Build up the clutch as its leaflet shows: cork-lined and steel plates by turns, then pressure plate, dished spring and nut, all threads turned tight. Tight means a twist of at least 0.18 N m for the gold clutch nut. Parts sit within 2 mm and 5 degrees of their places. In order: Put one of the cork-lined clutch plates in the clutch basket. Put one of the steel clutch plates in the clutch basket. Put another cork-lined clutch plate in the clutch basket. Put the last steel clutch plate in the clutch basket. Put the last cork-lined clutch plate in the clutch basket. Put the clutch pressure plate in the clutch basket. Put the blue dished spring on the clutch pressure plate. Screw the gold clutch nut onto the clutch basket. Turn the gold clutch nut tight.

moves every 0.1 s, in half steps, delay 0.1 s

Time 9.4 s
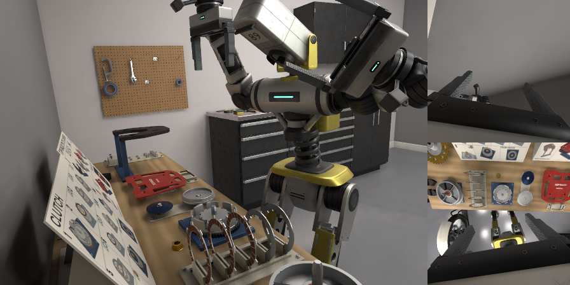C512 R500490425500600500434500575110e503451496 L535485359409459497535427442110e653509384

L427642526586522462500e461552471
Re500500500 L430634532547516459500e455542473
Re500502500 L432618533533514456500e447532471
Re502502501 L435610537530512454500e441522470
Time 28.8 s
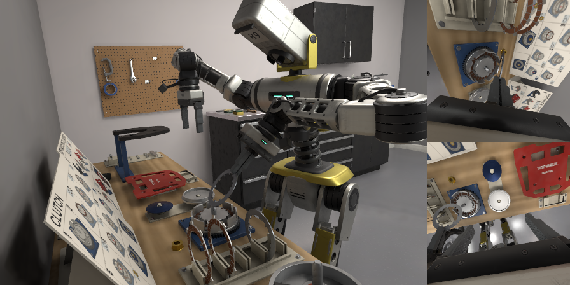C512 R480537472500600499455501589110e471475543 L508561425431571489431430480001e584521369

L489534513491510536500
L498536513490510538500e530560508
L503536513490508538500
L501536512490508533500
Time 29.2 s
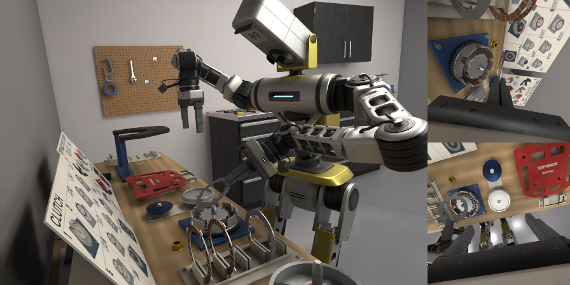C512 R480537472500600499455501589110e471475543 L505568427416553490448415488001e588534371

L502536510491508527500
L503534508495506520500
L504526504496502512500
L501516503
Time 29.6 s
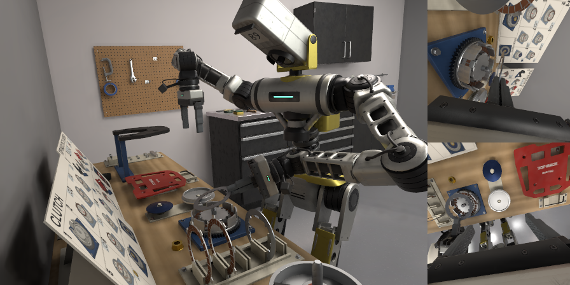C512 R480537472500600499455501589110e471475543 L505576430405531493469405497001e594545373

L500508500
L498504499
hold
hold
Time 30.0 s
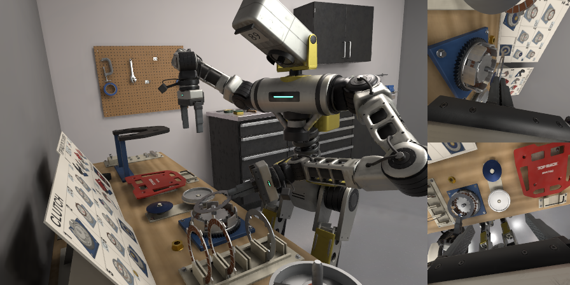C512 R480537472500600499455501589110e471475543 L506579431405529493471404498001e595547374

hold
L500502500
L500506500
L500512500
L500516500
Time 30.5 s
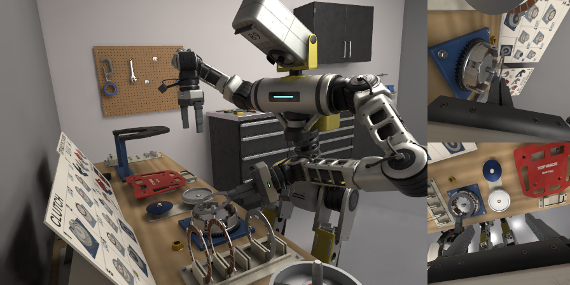C512 R480537472500600499455501589110e471475543 L505580430405529493471404498001e595548375

L500520500
L500520500
L500518500
L500516500
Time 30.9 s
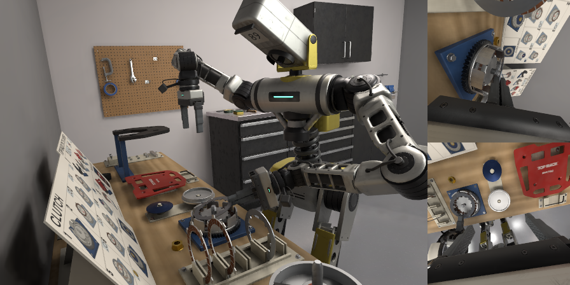C512 R480537472500600499455500589110e471475543 L505584430405529493471404498001e595549375

L500512500
L500506500
L500504500
hold
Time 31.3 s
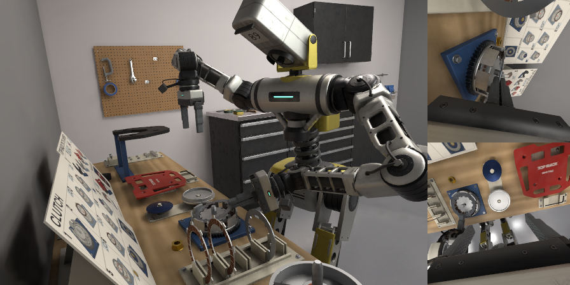C512 R480537472500600499455501589110e471475543 L505586430404529493471404498001e596551376

hold
hold
L500500500500500500517
hold
hold
